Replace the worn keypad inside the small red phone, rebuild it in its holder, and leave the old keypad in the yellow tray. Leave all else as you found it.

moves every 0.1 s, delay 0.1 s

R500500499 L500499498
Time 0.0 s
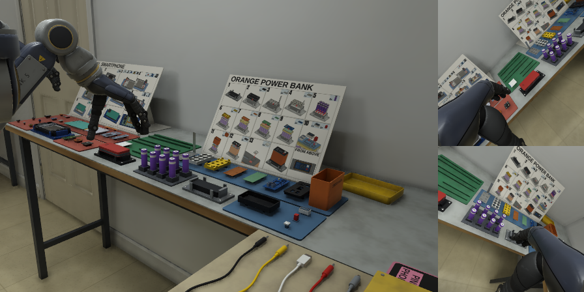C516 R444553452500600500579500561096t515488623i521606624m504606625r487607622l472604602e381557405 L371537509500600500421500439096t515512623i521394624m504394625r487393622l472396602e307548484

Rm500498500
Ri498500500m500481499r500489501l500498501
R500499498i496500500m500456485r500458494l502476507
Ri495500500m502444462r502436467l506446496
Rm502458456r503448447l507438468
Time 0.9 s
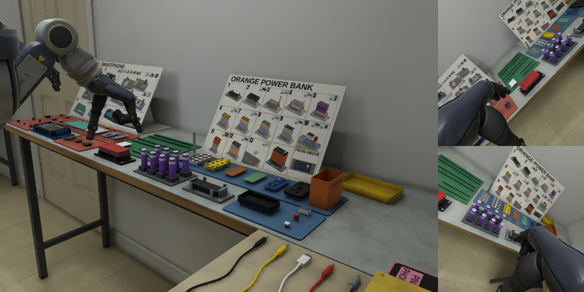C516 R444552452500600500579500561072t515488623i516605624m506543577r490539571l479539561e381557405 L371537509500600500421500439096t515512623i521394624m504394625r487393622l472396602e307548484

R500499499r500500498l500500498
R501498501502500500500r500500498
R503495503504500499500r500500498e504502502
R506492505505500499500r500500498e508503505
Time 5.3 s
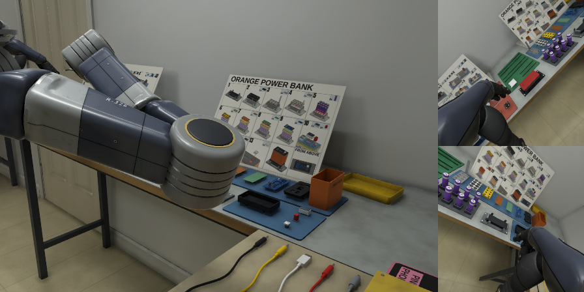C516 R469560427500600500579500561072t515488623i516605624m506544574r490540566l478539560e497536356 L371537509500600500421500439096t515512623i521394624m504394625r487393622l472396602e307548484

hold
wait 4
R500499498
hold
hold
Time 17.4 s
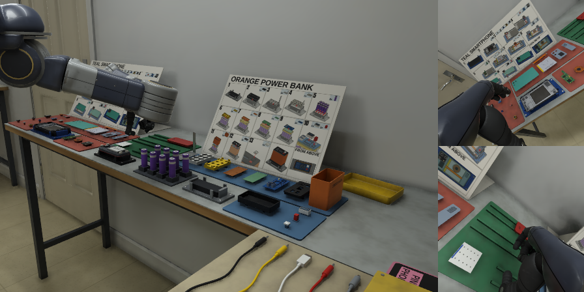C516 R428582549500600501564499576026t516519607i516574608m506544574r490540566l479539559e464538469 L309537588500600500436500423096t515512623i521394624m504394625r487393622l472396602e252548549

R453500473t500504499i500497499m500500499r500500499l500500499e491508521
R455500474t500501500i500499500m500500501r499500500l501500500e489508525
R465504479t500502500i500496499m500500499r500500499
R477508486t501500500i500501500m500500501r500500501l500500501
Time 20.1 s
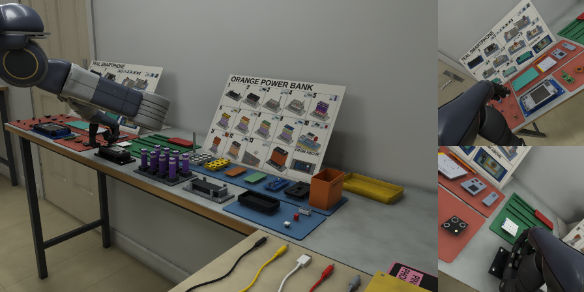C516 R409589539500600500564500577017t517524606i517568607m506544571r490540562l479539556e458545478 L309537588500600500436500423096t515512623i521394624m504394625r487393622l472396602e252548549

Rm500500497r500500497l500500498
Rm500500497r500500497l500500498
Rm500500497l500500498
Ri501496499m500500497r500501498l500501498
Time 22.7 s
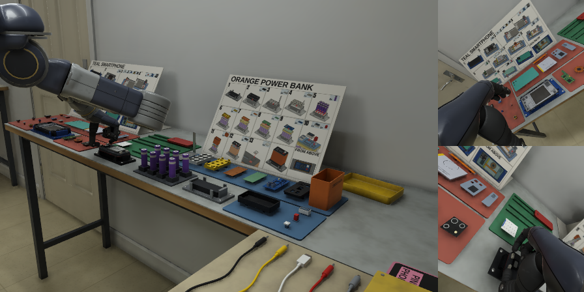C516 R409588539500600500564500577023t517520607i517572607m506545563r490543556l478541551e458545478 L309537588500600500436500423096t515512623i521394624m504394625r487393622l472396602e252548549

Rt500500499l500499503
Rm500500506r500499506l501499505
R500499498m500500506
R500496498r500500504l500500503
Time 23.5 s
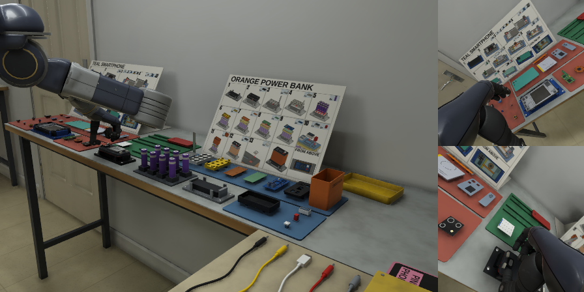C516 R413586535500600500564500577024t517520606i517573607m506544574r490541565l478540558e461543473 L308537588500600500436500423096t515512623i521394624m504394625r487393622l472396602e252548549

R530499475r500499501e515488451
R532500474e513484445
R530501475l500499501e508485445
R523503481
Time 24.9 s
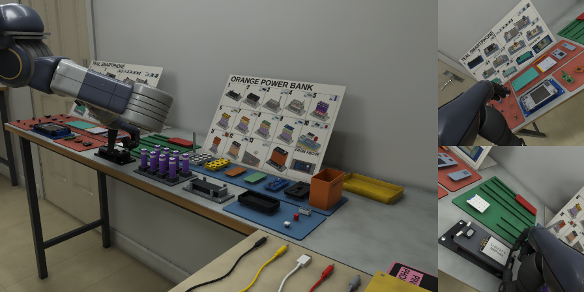C516 R429589522500600500564500577021t517522606i517571608m506544574r490540566l478539560e465537442 L309537588500600500436500423096t515512623i521394624m504394625r487393622l472396602e252548549

Rt500504500
Rt500503500i500497500
Ri500499500
Rt500498500
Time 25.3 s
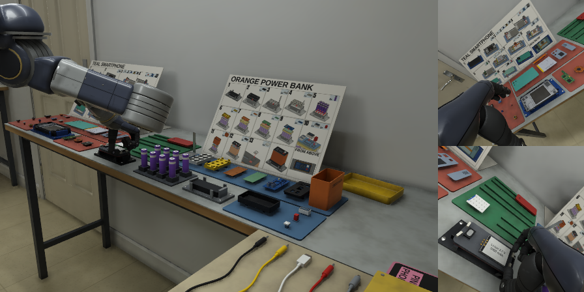C516 R429589522500600500564500577017t517524606i517568608m506544574r490540566l478539560e465537442 L309537588500600500436500423096t515512623i521394624m504394625r487393622l472396602e252548549

Rt500501499i500497498m500500498r500501498l501501498
Ri501496498m500500497r500500497
Rm500500497l501500497
Rt501503499i501495499m500500497r500500497l500500498
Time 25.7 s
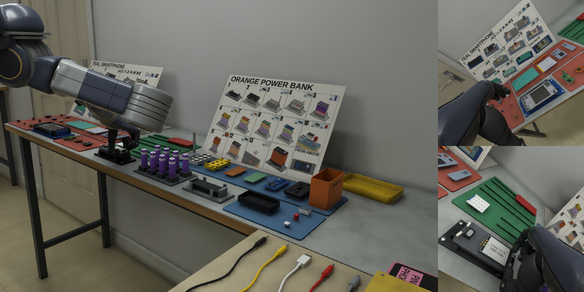C516 R429589522500600500564500577017t517524606i517568607m506544571r490540563l479539557e465537442 L309537588500600500436500423096t515512623i521394624m504394625r487393622l472396602e252548549

Rt501504499m500500497r500500497l500500498
Rm500500497r500500497l501501498
Rt500503499m500500497r500500497l501501498
Rm500500497r500501497l501501498
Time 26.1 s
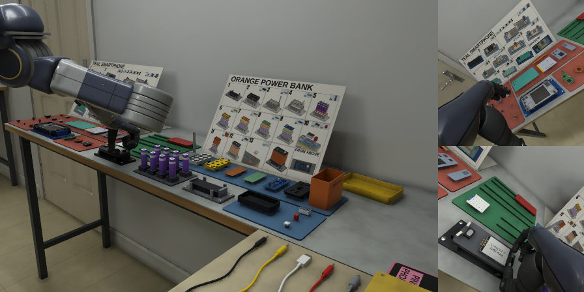C516 R429589522500600500564500577016t517525606i518567607m506544568r490540560l479540554e465536442 L309537588500600500436500423096t515512623i521394624m504394625r487393622l472396602e252548549

Rm500500497l500500498
Rm500500497r500501498l500500498
R500499500m500500497r500501498l500500498
Rm500501498l500501498
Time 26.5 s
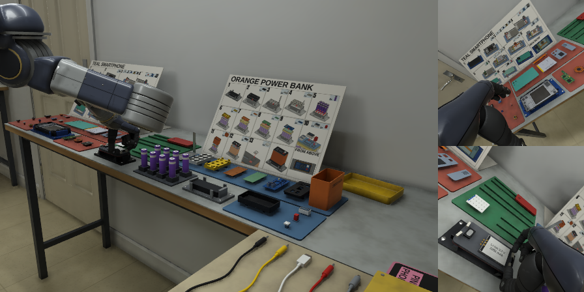C516 R429589522500600500564500577015t517525606i518567608m506544564r490541558l479541552e465536442 L309537588500600500436500423096t515512623i521394624m504394625r487393622l472396602e252548549

Rt500504499i500494498r500501499
Rm500501499r500501499l500501499
Ri501494498
Rr499501499
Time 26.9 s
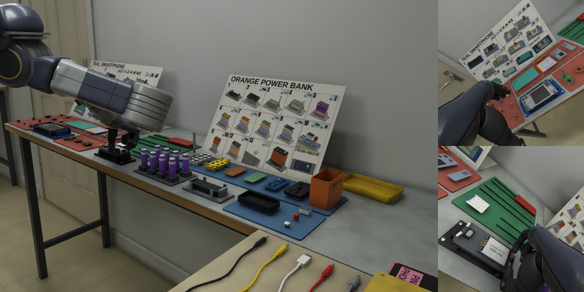C516 R429588522500600500564500577016t517525607i517567608m506545563r490542556l478542551e465536442 L309537588500600500436500423096t515512623i521394624m504394625r487393622l472396602e252548549

R499500499t501502500i500499500m500499512r500498510l501497509
Rt500494500i499507500
Ri499509499
Rt499493499i499509499r500500502l500500502
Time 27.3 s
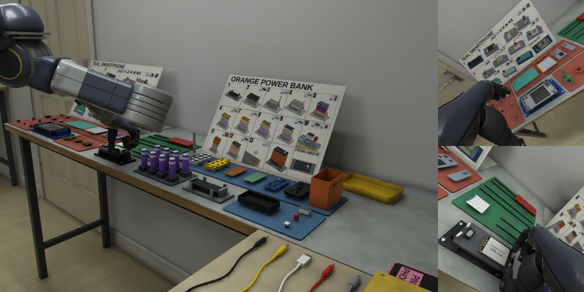C516 R429589522500600500564500577022t517521607i517572608m506544574r490540566l479539559e465536443 L309537588500600500436500423096t515512623i521394624m504394625r487393622l472396602e252548549

R500499499t500498500i500502500
Rt500501500
Ri500497500
R500498499
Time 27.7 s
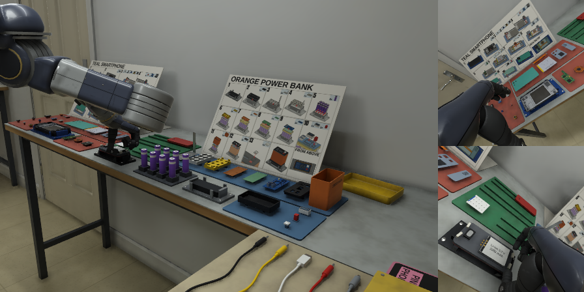C516 R429588522500600500564500577024t517520606i516574608m506544575r490540566l479539559e465536443 L309537588500600500436500423096t515512623i521394624m504394625r487393622l472396602e252548549

R500495499i500499500
R495490502
R488485508
R481486513
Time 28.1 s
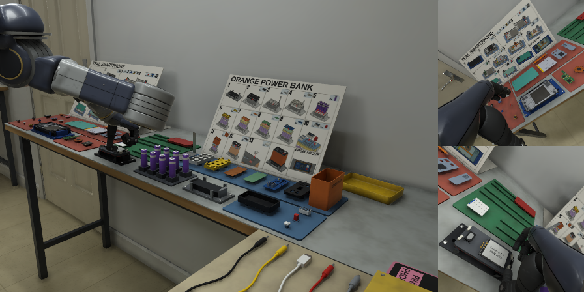C516 R426584524500600500564500577023t517521606i516573608m506544575r490540566l479539559e465536447 L309537587500600500436500423096t515512623i521394624m504394625r487393622l472396602e252548549

R477493516500500499500e499505544
R481498513e498503536
hold
hold
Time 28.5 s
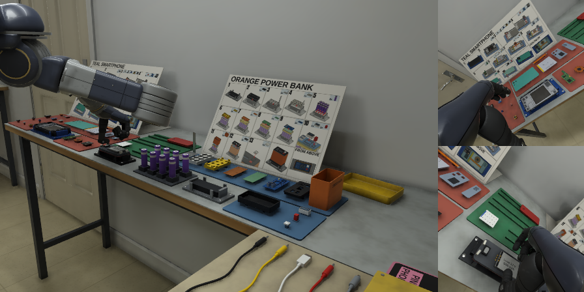C516 R419583529500600500564500577023t517521606i516573608m506544575r490540566l479539559e465538461 L309537588500600500436500423096t515512623i521394624m504394625r487393622l472396602e252548549

hold
hold
hold
Rt500498504i499503506
Rt501490513i498513515
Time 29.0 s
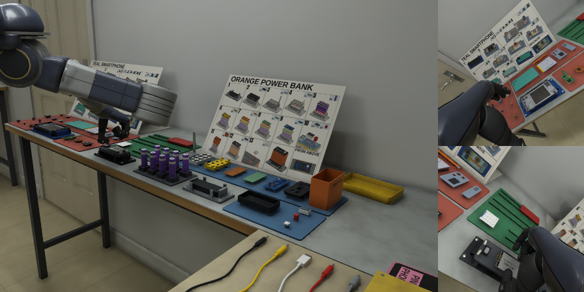C516 R420583529500600500564500577023t517521607i516573608m506544575r490540566l479539559e465538461 L309537588500600500436500423096t515512623i521394624m504394625r487393622l472396602e252548549

Rt502479517i498525516
Rt499472512i500527509
Rt498477504
Ri501507499
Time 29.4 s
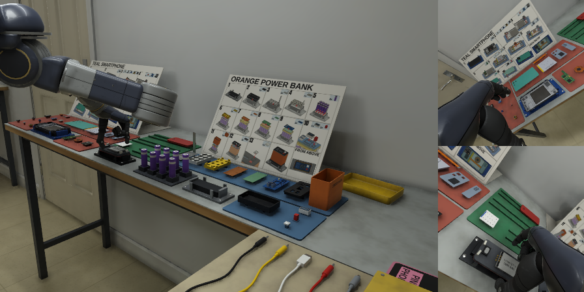C516 R420583529500600500564500577062t517496624i514602624m506544575r490540566l479539559e465538461 L309537588500600500436500423096t515512623i521394624m504394625r487393622l472396602e252548549

Rt498495499
R499500499t499498500
Rt499509501i500496501
R500501499t500516502i500489502
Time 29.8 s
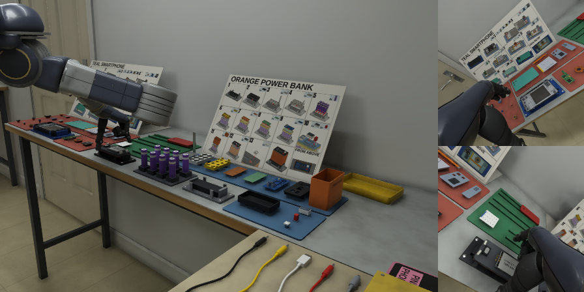C516 R419583529500600500564500577071t515488623i515605624m506544575r490540566l479539559e465538461 L309537588500600500436500423096t515512623i521394624m504394625r487393622l472396602e252548549

R500502499t500514501i500488501
R500503499t500509500i500487500
R500503499i500489500
R500503499t500502498i500495500
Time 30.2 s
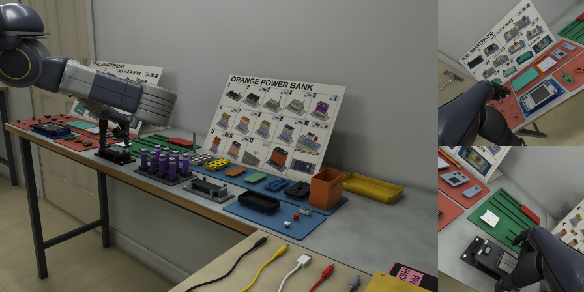C516 R420584529500600500564500577048t515504625i515590625m506544575r490540566l479539559e465539461 L309537588500600500436500423096t515512623i521394624m504394625r487393622l472396602e252548549

R500503499t500504500i500494500
R500503499t500506500
R500503499i500496500
R500505499t500504500
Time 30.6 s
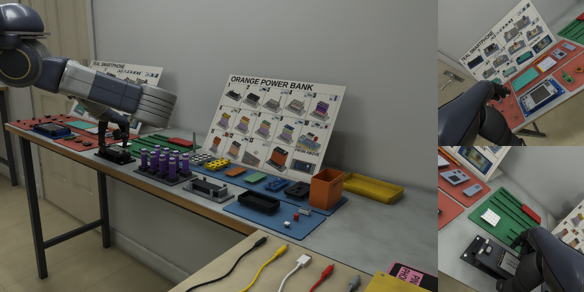C516 R420585529501600500564500577039t515509624i515582625m506544575r490540566l479539559e465539461 L309537588500600500436500423096t515512623i521394624m504394625r487393622l472396602e252548549

R500507499i500496500m500500499
R500505499t500506500i500492500m500500497r500500498l500501498
R500502498t500501500i500498500m500499500r500500501l500501500
Ri500503500r500500501l500500501
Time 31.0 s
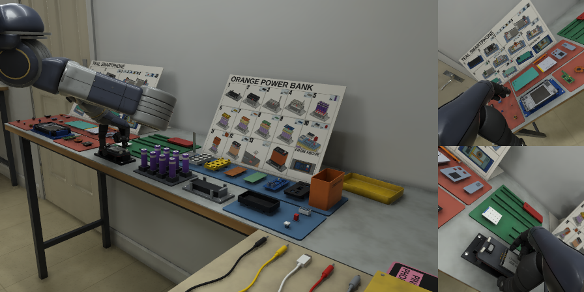C516 R420588529500600500564500577033t515513624i515577625m506544573r490540565l479539558e464540460 L309537588500600500436500423096t515512623i521394624m504394625r487393622l472396602e252548549

Ri500505500
Rt500504500i500496500
Rt500512500i500489500m500501500
Rt500503500i500497500l500500499
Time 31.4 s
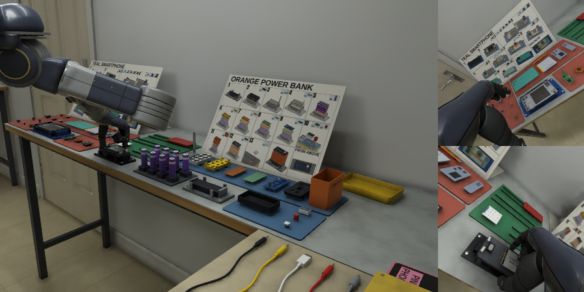C516 R420588529500600500564500577032t515514624i515579625m506543574r490540566l478539560e464540460 L309537588500600500436500423096t515512623i521394624m504394625r487393622l472396602e252548549

Rt501507499i501493499m500500498r500500498l500500498
Rt501512498i501487498m500500497r500500497l501500497
Rt502516497i502484497m500500497
Rt501514497m500500497r500500497l501501497
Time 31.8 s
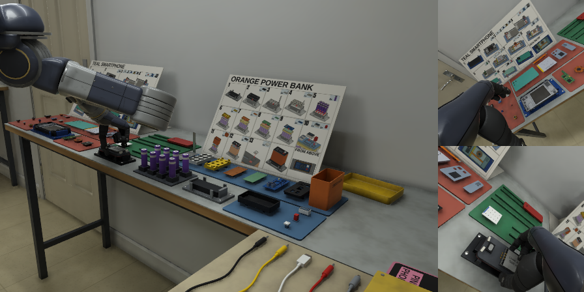C516 R420588529501600500564500577027t515519624i515576625m506544571r490540563l479539557e464540460 L309537588500600500436500423096t515512623i521394624m504394625r487393622l472396602e252548549

Rt501517497i502481497m500500497r500500497
Rm500500497l501500498
R499499499m500500497r500500497l500500498
R499498499
R500497499i502482496m500500497r500500497l500500498
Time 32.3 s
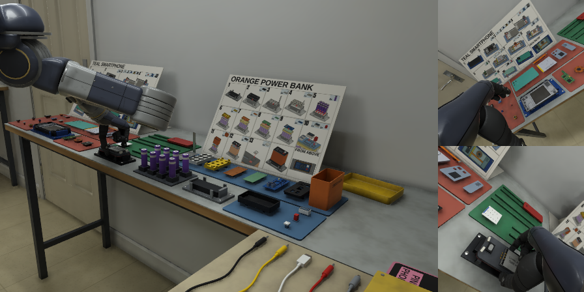C516 R420587529501600500564500577026t515519624i515576626m506544567r490540560l479540554e464540460 L309537588500600500436500423096t515512623i521394624m504394625r487393622l472396602e252548549

R500497499
R500497499m500500497r500501498l500501498
R499496499
R499495499
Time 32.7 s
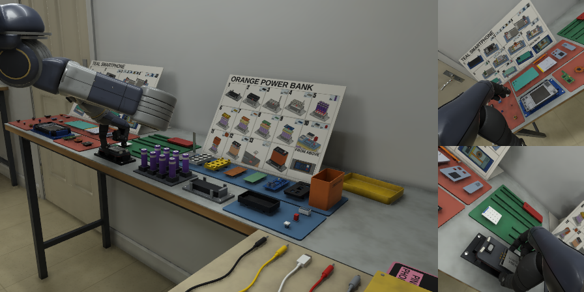C516 R420587529501600500564500577027t515518624i515576626m506544564r491541557l479540552e464540460 L309537588500600500436500423096t515512623i521394624m504394625r487393622l472396602e252548549

Rm500501499r499501499l500501499
hold
hold
Rt502518496m500501499r500502499
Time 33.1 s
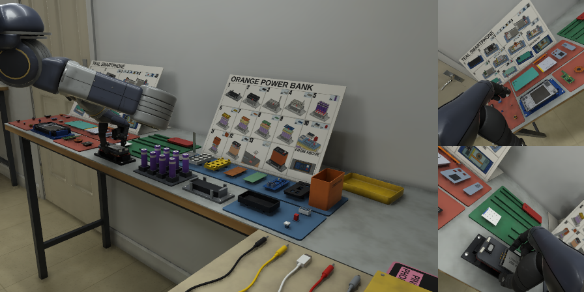C516 R419586529500600500564500577027t515518624i515575626m506545563r490541557l478541551e464540460 L308537588500600500436500423096t515512623i521394624m504394625r487393622l472396602e252548549

hold
R500499499
R500497499
R500495499
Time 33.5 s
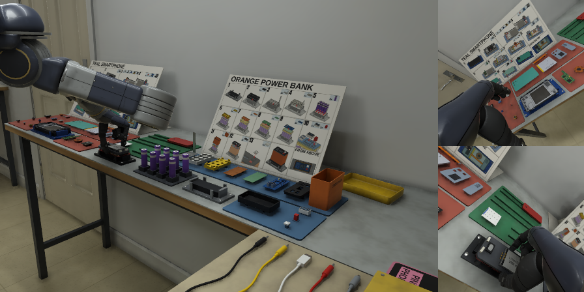C516 R420586529500600500564500577028t515518624i515575626m506545562r490543556l478541551e464540460 L309537588500600500436500423096t515512623i521394624m504394625r487393622l472396602e252548549

R500493499
R502492500
R511493506e503493495
R522494514e504489491
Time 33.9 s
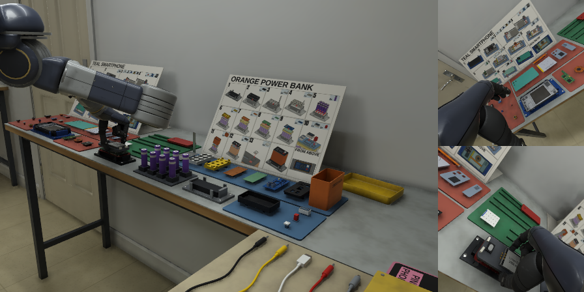C516 R420583530500600500564500577028t515518624i515575626m506545562r490543556l478541551e465538460 L309537588500600500436500423096t515512623i521394624m504394625r487393622l472396602e252548549

R532496522e504489490
R539498527e504491489
R542499528e503492492
R542499528e502493497
